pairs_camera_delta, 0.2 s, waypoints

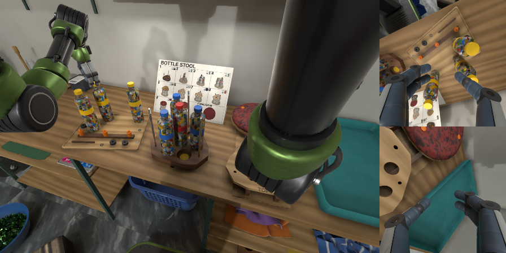R 428 -7 614, 41 33 85, 55 -83 6, 45, tips 0 -32 146, 12 30 147, -12 30 147. L -419 -192 728, 1 77 64, -72 -44 53, 46, tips 0 32 145, 12 -31 146, -12 -31 147. Base. Camera 604, 0 -77 -64

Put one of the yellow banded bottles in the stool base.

R: grip=+1 thumb thumb_x=+0 thumb_y=+0 thumb_z=+0 index index_x=+0 index_y=+0 index_z=+0 middle middle_x=+0 middle_y=+0 middle_z=+0 | L: position x=-61 y=-2 z=+7 rotation rx=-0.2 ry=-6.1 rz=-4.4 grip=+1 thumb thumb_x=+0 thumb_y=+0 thumb_z=+0 index index_x=+0 index_y=+0 index_z=+0 middle middle_x=+0 middle_y=+0 middle_z=+0 | base forward=+0 left=+0 turn_left=+0.0
